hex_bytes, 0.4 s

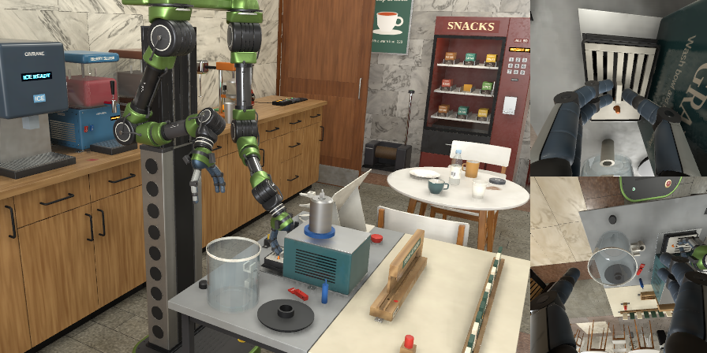R -171 530 1559, 15 98 -9, 52 0 85, 111, tips 0 -65 146, 12 64 147, -12 63 146. L 89 812 1741, 6 100 -4, 85 -7 -52, 12, tips 0 13 144, 12 -16 146, -12 -15 146. Base. Camera 1623, 1 29 96, 100 -3 0

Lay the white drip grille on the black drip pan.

7C77EC84B7FF81181D1C98008008008008008008008008008017FE79B8227F77F6C0580084D8068007F37FE8007ED7FC800800800
